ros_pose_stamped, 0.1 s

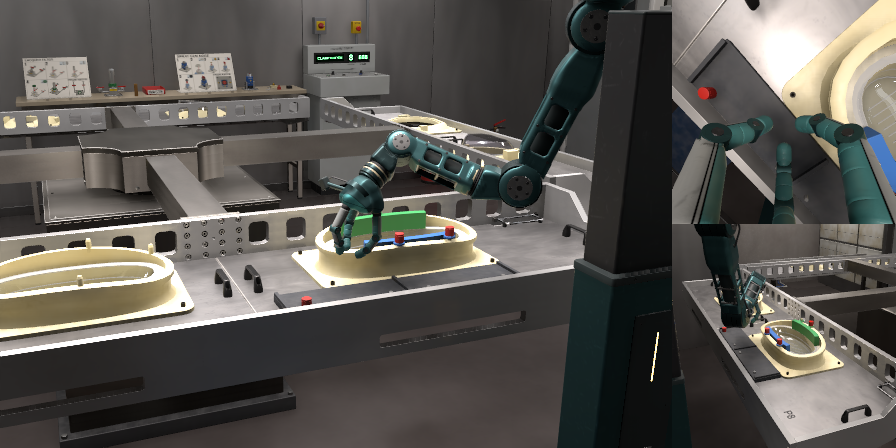R 288 428 1004, 7 24 -97, 33 -92 -20, 30, tips 0 -23 153, 20 12 152, -21 12 153. Base. Camera -1135 1013 1523, 89 -35 -29, -36 -93 0
pose: {position: {x: 0.2876, y: 0.4276, z: 1.0038}, orientation: {x: -0.979, y: -0.161, z: -0.052, w: 0.112}}
gripper: {position: 0.0303}
thumb: {thumb_x: 0.0000, thumb_y: -0.0233, thumb_z: 0.1526}
index: {index_x: 0.0201, index_y: 0.0116, index_z: 0.1522}
middle: {middle_x: -0.0207, middle_y: 0.0120, middle_z: 0.1528}
base: {forward: 0.0000, left: 0.0000, turn_left: 0.000}

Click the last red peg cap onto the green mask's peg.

pose: {position: {x: 0.2606, y: 0.4831, z: 0.9908}, orientation: {x: -0.977, y: -0.175, z: -0.045, w: 0.115}}
thumb: {thumb_x: 0.0000, thumb_y: -0.0233, thumb_z: 0.1521}
index: {index_x: 0.0198, index_y: 0.0119, index_z: 0.1517}
middle: {middle_x: -0.0209, middle_y: 0.0115, middle_z: 0.1528}
base: {forward: 0.0001, left: 0.0000, turn_left: 0.000}
